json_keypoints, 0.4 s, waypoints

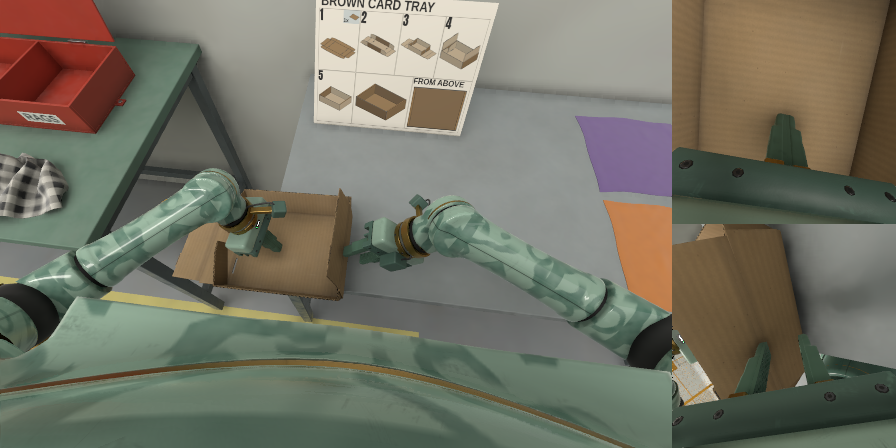R 324 -10 856, 0 64 -77, -3 -77 -64, 34. L 345 173 799, -1 -34 -94, -100 9 -2, 0. Base. Head 7 63. Camera 112 7 1401, 45 5 -89, 12 -99 0
{"right": {"points": [323.9, -86.9, 948.3, 324.9, 10.8, 873.5, 323.4, -31.0, 838.6]}, "left": {"points": [345.8, 213.7, 911.4, 334.8, 173.5, 798.4, 354.8, 171.7, 798.9]}, "base": [0.0, 0.0, 0.000], "head": [0.120, 1.099]}

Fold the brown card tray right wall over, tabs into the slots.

{"right": {"points": [326.0, -70.3, 949.4, 324.7, 31.4, 878.0, 324.2, -17.8, 836.9]}, "left": {"points": [343.9, 211.2, 902.5, 331.4, 170.4, 789.8, 351.5, 168.5, 790.1]}, "base": [-0.1, 0.0, 0.000]}
